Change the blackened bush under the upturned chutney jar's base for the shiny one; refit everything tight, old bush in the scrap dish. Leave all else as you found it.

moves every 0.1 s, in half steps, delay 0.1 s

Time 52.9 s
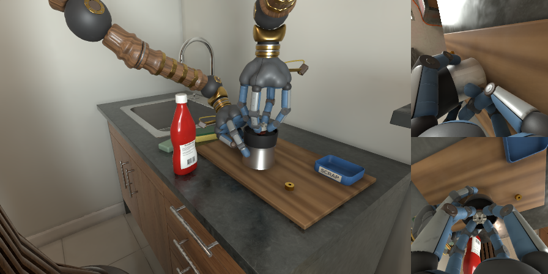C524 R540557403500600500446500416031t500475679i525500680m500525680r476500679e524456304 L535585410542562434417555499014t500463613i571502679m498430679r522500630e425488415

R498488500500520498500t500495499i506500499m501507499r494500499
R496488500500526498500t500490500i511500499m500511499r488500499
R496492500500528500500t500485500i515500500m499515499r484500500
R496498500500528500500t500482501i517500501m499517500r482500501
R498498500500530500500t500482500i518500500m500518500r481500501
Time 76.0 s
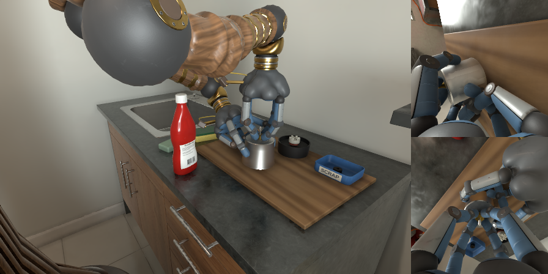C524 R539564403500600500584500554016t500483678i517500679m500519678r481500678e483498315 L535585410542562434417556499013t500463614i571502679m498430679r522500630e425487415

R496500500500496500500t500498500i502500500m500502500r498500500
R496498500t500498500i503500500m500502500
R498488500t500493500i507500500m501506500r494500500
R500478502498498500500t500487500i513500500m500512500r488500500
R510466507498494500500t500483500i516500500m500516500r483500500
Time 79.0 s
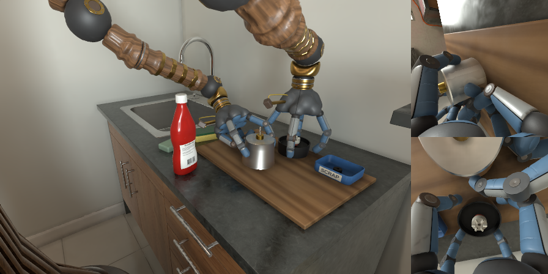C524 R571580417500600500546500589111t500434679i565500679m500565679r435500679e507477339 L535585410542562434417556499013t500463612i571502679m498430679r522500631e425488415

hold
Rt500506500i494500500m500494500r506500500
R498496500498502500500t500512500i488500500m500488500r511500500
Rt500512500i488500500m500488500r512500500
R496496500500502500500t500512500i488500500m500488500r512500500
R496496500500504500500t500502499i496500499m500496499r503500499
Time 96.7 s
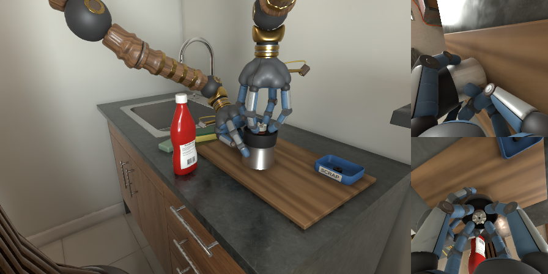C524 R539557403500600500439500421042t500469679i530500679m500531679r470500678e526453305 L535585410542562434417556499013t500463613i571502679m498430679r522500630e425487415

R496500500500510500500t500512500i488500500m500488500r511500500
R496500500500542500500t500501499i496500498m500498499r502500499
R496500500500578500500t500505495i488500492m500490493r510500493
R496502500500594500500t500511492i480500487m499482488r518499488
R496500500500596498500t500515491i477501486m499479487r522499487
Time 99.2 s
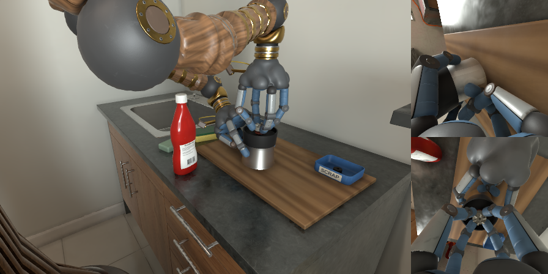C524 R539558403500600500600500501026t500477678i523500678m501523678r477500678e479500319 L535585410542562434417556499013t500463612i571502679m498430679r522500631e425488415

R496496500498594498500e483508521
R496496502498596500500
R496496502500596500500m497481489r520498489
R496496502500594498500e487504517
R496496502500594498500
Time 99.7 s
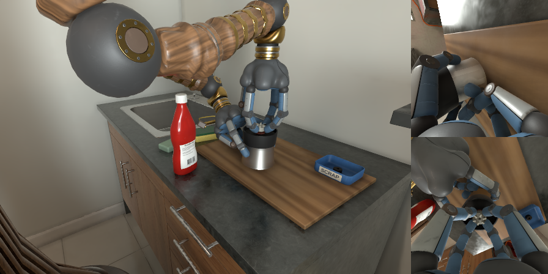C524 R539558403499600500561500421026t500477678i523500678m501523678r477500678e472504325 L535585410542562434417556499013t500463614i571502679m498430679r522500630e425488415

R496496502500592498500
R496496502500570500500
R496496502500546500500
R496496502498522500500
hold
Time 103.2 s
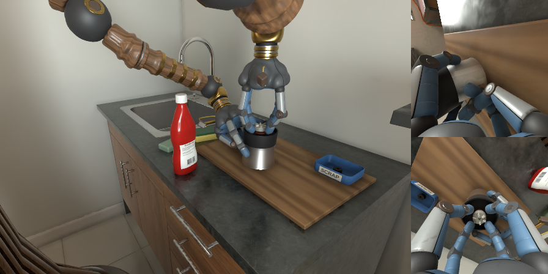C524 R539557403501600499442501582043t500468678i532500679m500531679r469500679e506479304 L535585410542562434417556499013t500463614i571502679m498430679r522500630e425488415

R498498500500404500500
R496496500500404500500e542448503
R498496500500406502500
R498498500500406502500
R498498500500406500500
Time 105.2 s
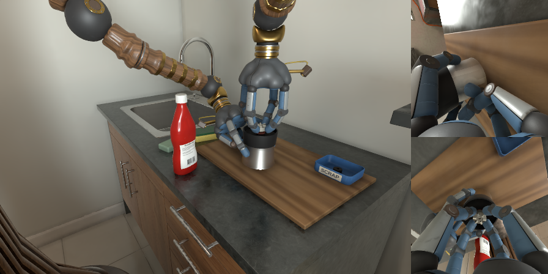C524 R539557403500600500422500438029t500476679i524500680m501524679r475501680e523457304 L535585410542562434417556499013t500463613i571502679m498430679r522500630e425488415

R498500500500598500500t500514492i477501486m499480488r522499487
R498498500500596500500i478501487
R496496500498596498500
R496496500498596498500
R498496500500596500500i479501488m498482490e469540508
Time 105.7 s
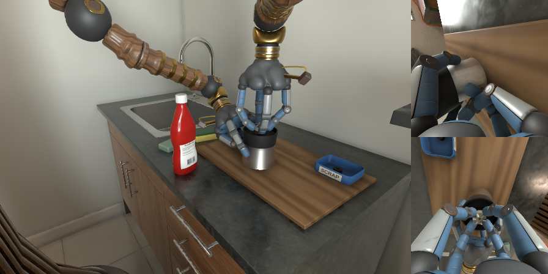C524 R539558403500600500401500517026t500477677i523500678m501523677r477501678e515468303 L535585410542562434417556499013t500463612i571502679m498430679r522500631e425488415

R496496500500596500500
R496496500498594500500
R496496502498594500500
R496496502500596498500
R496496500500596498500
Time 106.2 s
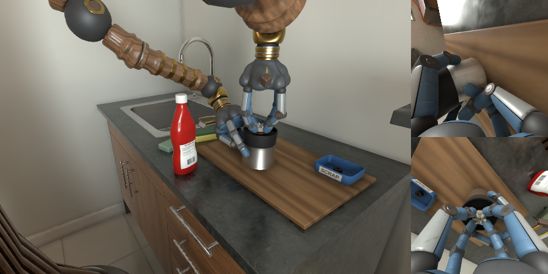C524 R539558403499600500454500589026t500477677i523500678m501523677r477500678e504481304 L535585410542562434417556499013t500463612i571502679m498430679r522500631e425488415

R496496500498596500500e462534524
R496496502498596500500
R498496502500594498500
R496496500500594498500m497482490r521498488e462530526
R496496500500596500500
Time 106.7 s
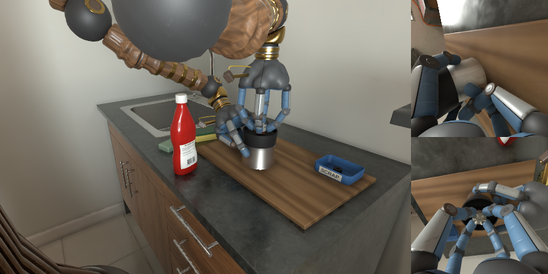C524 R539558403500600500544500590026t500477677i523500678m501523677r477500678e491492310 L535585410542562434417556499013t500463614i571502679m498430679r522500630e425487415

R496496500498596500500
R496496502498596500500e470520530
R496496502500594498500
R496496500500594498500
R496496500500596498500e478512527
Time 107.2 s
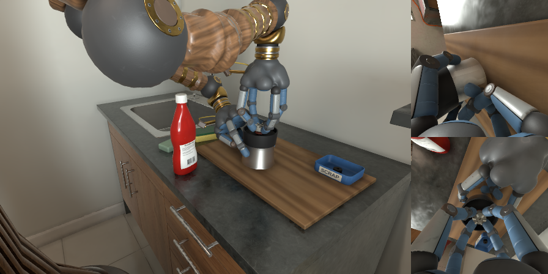C524 R539558403500600500598500519026t500477677i523500678m500523677r477500678e480500317 L535585410542562434417556499013t500463613i571502679m498430679r522500631e425488415

R496496502498596498500
R496496502500594500500
R496496502500594500500
R496496502500596498500e489504519
R496496502500596498500
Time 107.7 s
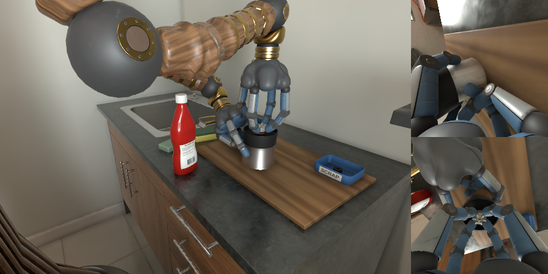C524 R539558403499600500568500426026t500477677i523500678m501523677r477500678e472504324 L535585410542562434417556499013t500463612i571502679m498430679r522500631e425487415

R496496502500594500500
R496496502498590500500
R496496502498570498500
R496496502500546498500
R496496502500522500500
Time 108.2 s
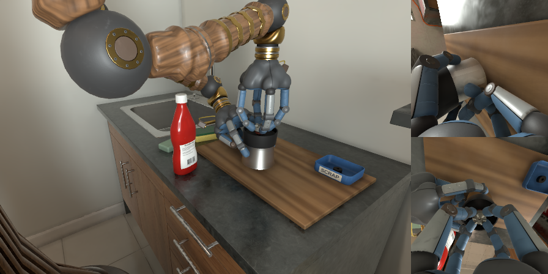C524 R539558402500600500499500400026t500477677i523500678m501522677r477500678e468505328 L535585410542562434417556499013t500463614i571502679m498430679r522500630e425487415

R496496502500506500500
hold
hold
Rt500507497i489500495m498491496r511500495
R498494502500496500500t500501500i499500500m500499500r501500500
R498494502500494500500t500499500i501500500m500501500r499500500e514496497
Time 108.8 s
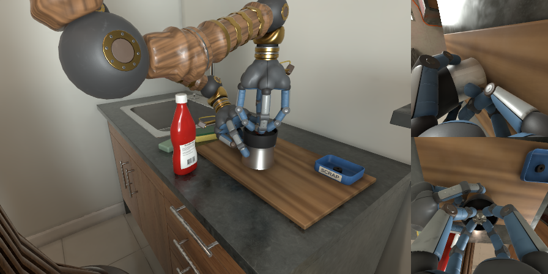C524 R539558402500600500488500401026t500477678i524500678m501523677r477500678e468505329 L535585410542562434417556499013t500463614i571502679m498430679r522500630e425487415

R496494502500488498500t500499499i501500499m500502499r499500499e514496495
R496496502500456500500t500498499i502500499m500502499r498500499
R498496502500420500500t500498499i502500499m500502499r498500499
R498498500500406500500t500495501i505500500m500506501r494500501
R498498500500404500500t500495501e525490484
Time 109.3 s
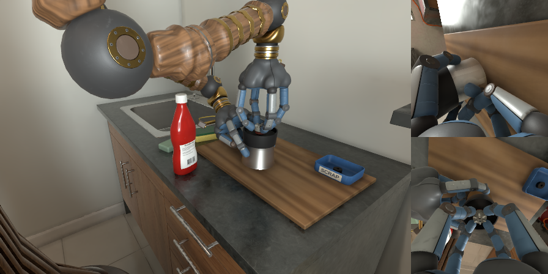C524 R539558403500600500531500405033t500474677i527500678m500526677r474500678e470504326 L535585410542562434417556499013t500463613i571502679m498430679r522500630e425488415

R498498500500404500500
R498498500500406500500t500498501r498500500
R498498502500406502500e531486480
R498496500500404500500r499500500
R498498500500404500500e536484476
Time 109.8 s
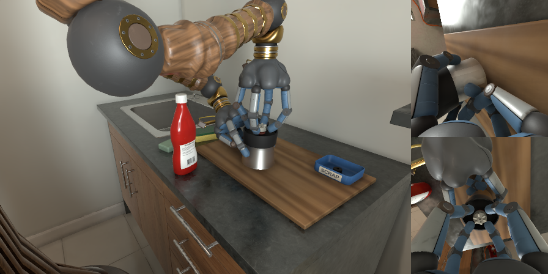C524 R539558403500600499595499468042t500469679i531500679m501531678r469500678e476502320 L535585410542562434417556499013t500463612i571502679m498430679r522500631e425487415

R496498500500404502500t500499500
R498498500500406502500
R498498502502406502500e542474477
R498498500500404500500
R498498498500404500500
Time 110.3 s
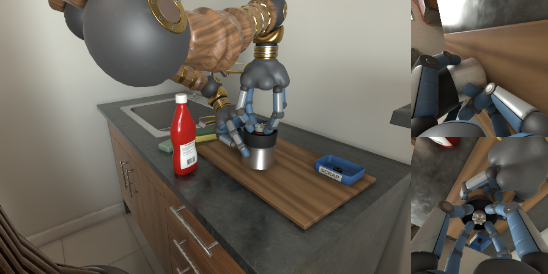C524 R539558403500600500587500549043t500468679i531500679m501531678r469500679e484498315 L535585410542562434417556499013t500463614i571502679m498430679r522500630e425488415

R498498500500406502500e550466477
R498496502500406502500
R498496500500406502500
R498498500502404500500e549458481
R498498500502404500500
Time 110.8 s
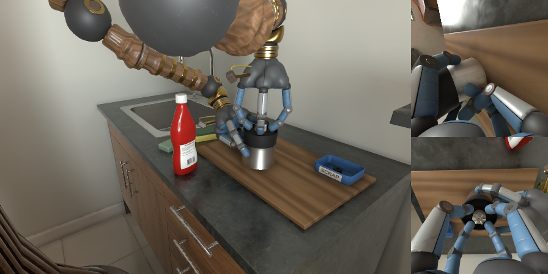C524 R539558403500600500514500599043t500468679i531500679m501531678r469500679e496489308 L535585410542562434417556499013t500463613i571502679m498430679r522500630e425488415

R498496500500406502500
R496496500500406502500
R498498500500404500500
R498498500500404500500e546450495
R498496502500406500500
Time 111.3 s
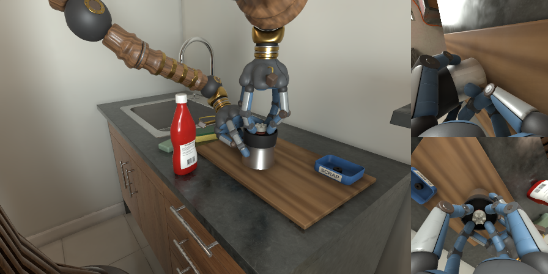C524 R539558403500600500422500563043t500468679i531500679m501531678r469500679e511474303 L535585410542562434417556499013t500463613i571502679m498430679r522500631e425488415

R498496502500406502500
R496498500500404502500
R498498500502404500500
R498496500502406500500
R498496500500406500500
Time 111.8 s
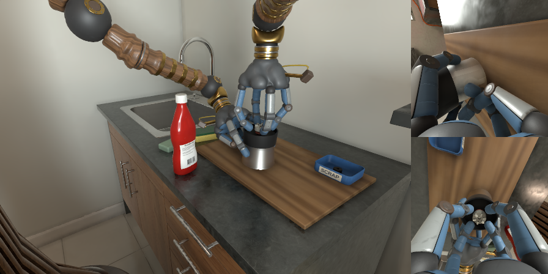C524 R539558403500600500401500485043t500468679i531500679m500531678r469500679e519464303 L535585410542562434417556499013t500463612i571502679m498430679r522500631e425488415

R496498500500408500500e531454514
R496498500500430502500
R498498500500454502500
R498498500500478500500
hold
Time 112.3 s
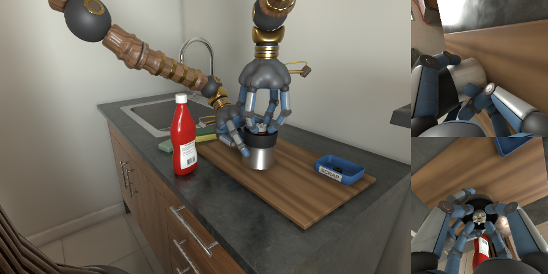C524 R539558403500600500437500423043t500468679i531500679m500531678r469500679e526453305 L535585410542562434417556499013t500463614i571502679m498430679r522500630e425488415

hold
R498498500500500500500
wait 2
R496498500500502500500t500503500i498500500m500499501r502500500
Rt500509500i492500500m500493501r508500500
R498500500500504500500t500512500i488500500m500489500r512500500
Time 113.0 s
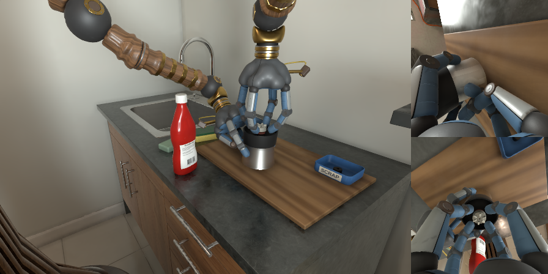C524 R539558403500600500438500421043t500468679i531500679m500531678r469500679e526453305 L535585410542562434417556499013t500463614i571502679m498430679r522500630e425488415

R498500502500510500500t500512500i488500500m500487500r512500500
R498500502500542500500t500502498i497500498m499496498r503500498
R496500500500578500500t500506495i490500493m499490493r511499493
R496502500500594498500t500512491i481500487m499481487r519499487
R498500500500596498500t500515491i478501487m499479487r522499487
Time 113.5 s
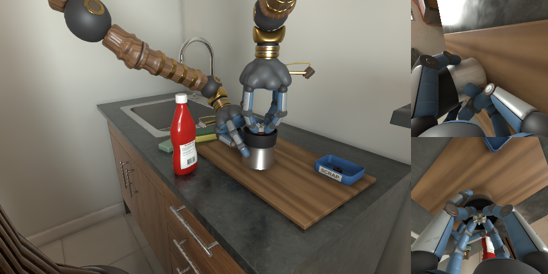C524 R539558403499600500416499445028t500476679i524500679m501524679r476500679e523458304 L535585410542562434417556499013t500463613i571502679m498430679r522500631e425488415

R496496500500596500500i479501488
R496496500500596500500m498480489r520499489e470540504
R496496500498596500500t500513493
R496496500498596500500
R496496500500596498500
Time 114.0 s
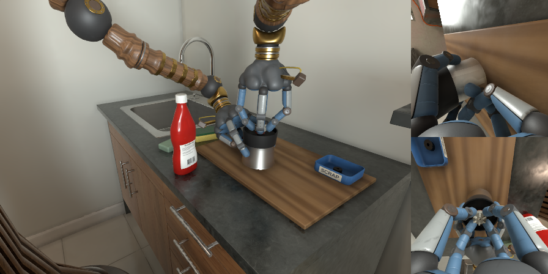C524 R539558403499600500410499543026t500478678i523500678m501523678r477500678e511473303 L535585410542562434417556499013t500463612i571502679m498430679r522500631e425487415

R496496500500596498500
R496496500498594500500
R498496502498594500500e465538520
R498496502500596498500
R496496500500596498500
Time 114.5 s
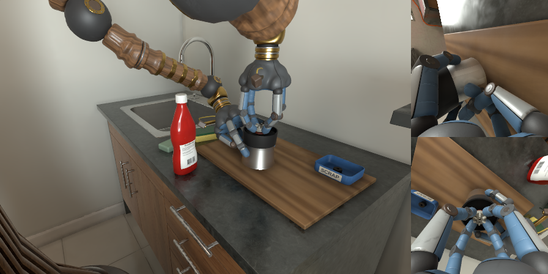C524 R539558403500600500480500598026t500478678i523500678m501523678r477500678e499486306 L535585410542562434417556499013t500463613i571502679m498430679r522500630e425488415

R496496500500596500500e462534526
R496496502498594500500
R496496502498594498500m497480489r520498489
R496496502500596498500e462526528
R496496500500596500500
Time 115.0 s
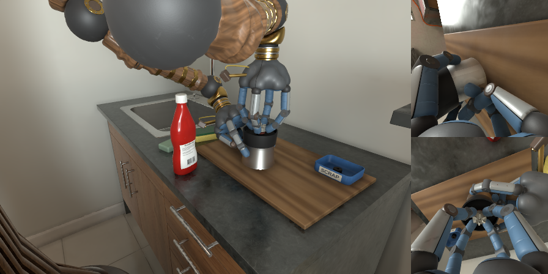C524 R539558403500600500559500581026t500478678i523500678m501523678r477500678e489494311 L535585410542562434417556499013t500463613i571502679m498430679r522500630e425488415

R498496500500594500500
R496496500498594498500
R496496502498596498500e476516527
R496496500500596498500
R498496500500596498500
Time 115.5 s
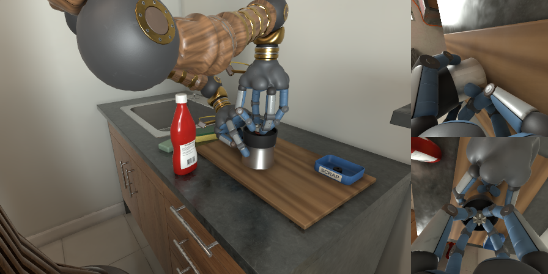C524 R539558403500600500600500501026t500478678i523500678m501523678r477500678e479501319 L535585410542562434417556499013t500463612i571502679m498430679r522500631e425488415

R496496500500594500500e484506523
R496496502500594500500i480499489m497481489r520498488
R496496502498596498500
R496496502498596498500e489504517
R496496502500594498500
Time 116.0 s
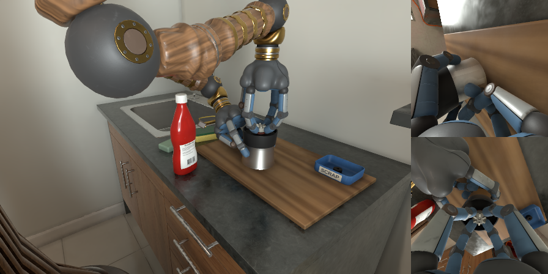C524 R539558403500600500553500415026t500478678i523500678m501523678r477500678e471504325 L535585410542562434417556499013t500463612i571502679m498430679r522500631e425488415

R496496500500590500500
R496496502500570500500
R496496502500546498500
R496496502500524498500
hold
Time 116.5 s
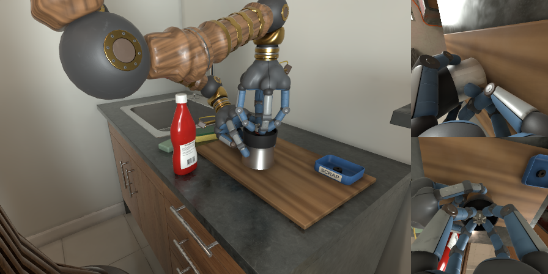C524 R539559403500600500490500401026t500477678i523500678m501523678r477499677e467505328 L535585410542562434417556499013t500463614i571502679m498430679r522500630e425488415

hold
hold
R498494502500496500500t500510495i485500492m498486493r515499492
Rt500503499i495500498m499495498r505500498
R496494502500496500500t500499500i501500500m500501500r499500500
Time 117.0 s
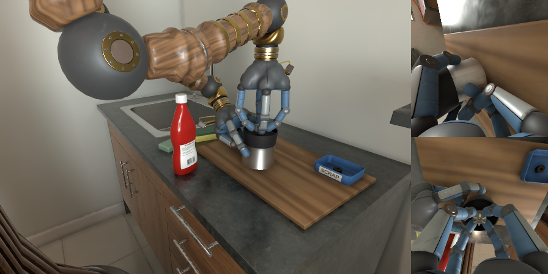C524 R539558403500600500489500401026t500477678i523500678m501523678r477499678e467505328 L535585410542562434417556499013t500463613i571502679m498430679r522500631e425488415

R496494500500490500500t500499500i501500500m500501500
R496494500500456500500t500498499i501500499m500501499r499500499e521492491
R498496500500420500500t500498499i501500499m500502499r498500499
R498498500500406500500t500495500i504499500m500505500r495500500
R498498500500404500500t500494501i505500501m500506501r494500501
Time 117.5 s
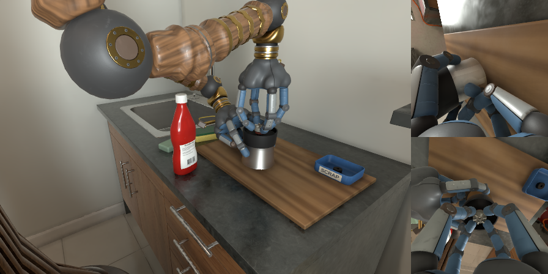C524 R539558403500600500523500403032t500474678i526500678m500525678r475499677e470504326 L535585410542562434417556499013t500463612i571502679m498430679r522500631e425487415

R498498500500402500500e529488482
R498498500500402500500i503500501
R498498500500404500500
R498498500500404502500i501500500e535484480
R496498500500404502500r499501501
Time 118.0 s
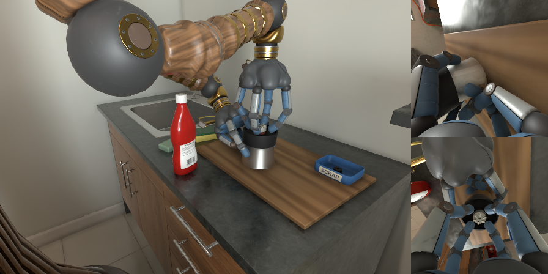C524 R539558403501600500592499461043t500468679i531500679m501531679r469499678e475502322 L535585410542562434417556499013t500463614i571502679m498430679r522500630e425487415

R498498500500404500500e540480476
R498498502500404500500
R498498500500404502500
R498498500500404502500e546472475
R498496500502404500500
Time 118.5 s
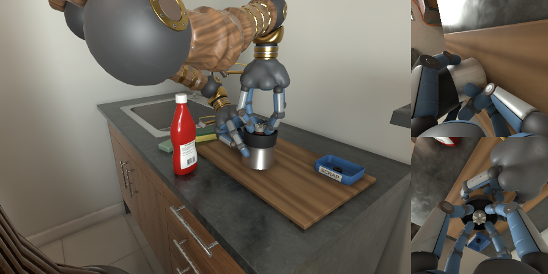C524 R539558403500600500586500551043t500468679i531500679m501531679r468500679e484497315 L535585410542562434417556499013t500463613i571502679m498430679r522500630e425488415

R498496498500404500500
R496498500500404502500e551460479
R498498500500404502500
R498498500500404500500
R498498502500404500500
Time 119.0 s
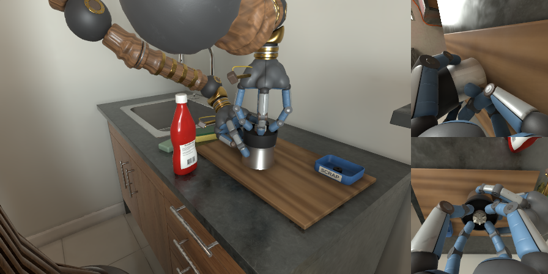C524 R539558403500600500510500600043t500468679i531500679m501531679r468500679e496488307 L535585410542562434417556499013t500463612i571502679m498430679r522500631e425487415

R498496502500404502500e553452489
R498496500500404502500
R498496500502408502500
R496498500502428500500
R498498500500454500500
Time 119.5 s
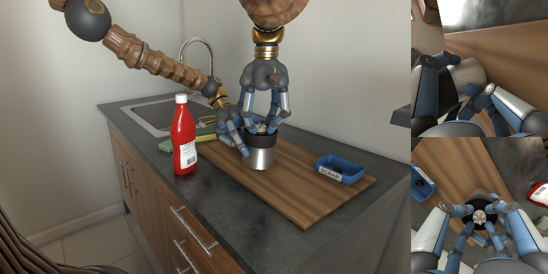C524 R539558403500600500426500568043t500468679i531500679m501531679r468500679e509476303 L535585410542562434417556499013t500463612i571502679m498430679r522500631e425488415

R496498500500478500500
R498496502500494500500
hold
R498498500500500500500
hold
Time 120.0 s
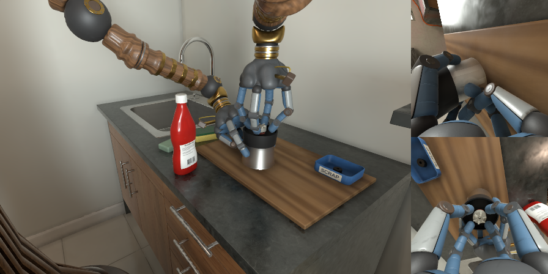C524 R539558403500600500413500550043t500468679i531500679m501531679r468500679e511473303 L535585410542562434417556499013t500463614i571502679m498430679r522500630e425488415

Rt500503500i498500500m499497500r504500500
R496498502500502500500t500508500i492500500m499492500r509500500
R498498502500504500500t500512500i488500500m500488500r513500499
R498500502t500512500i488500500m500488500r512500499
R498502500500510500500t500500499i494500500m500498500r506500500
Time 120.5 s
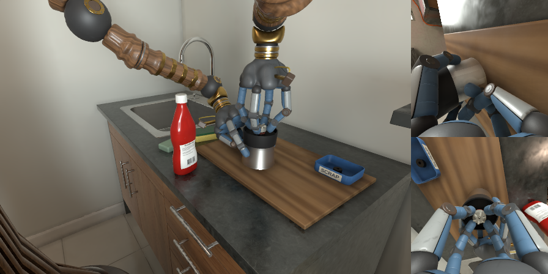C524 R539558403500600500414500551031t500475679i526500679m500525679r475500680e511474303 L535585410542562434417556499013t500463613i571502679m498430679r522500631e425488415

R496502500500542500500t500506496i491500495m500491495r509500495
R496504500500578500500t500512492i483500489m500482489r517499489e471534510
R498502500500594500500t500518490i476501484m499475484r524499484
R498500500500598498500t500517491i477501486m499477486r523500486
R496500500498598498500
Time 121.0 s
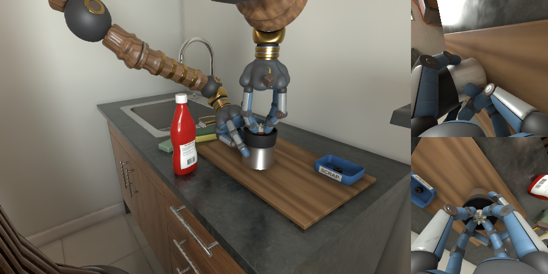C524 R539558403499600500449499586026t500477679i523500679m501523679r478500679e505480304 L535585410542562434417556499013t500463612i571502679m498430679r522500631e425488415

R496498500498596500500i477500487
R496498502500594500500e460534524
R496498502500594498500
R496498502500596498500
R496498502500596500500e464528530
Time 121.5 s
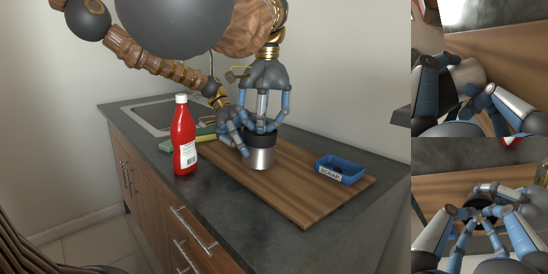C524 R540558403500600500547500588026t500477679i523500679m500523678r478500679e489494311 L535585410542562434417556499013t500463613i571502679m498430679r522500630e425488415

R496498502498596500500
R496498502498594498500
R496498502500594498500e468518528
R496498502500596498500
R496498502500596500500
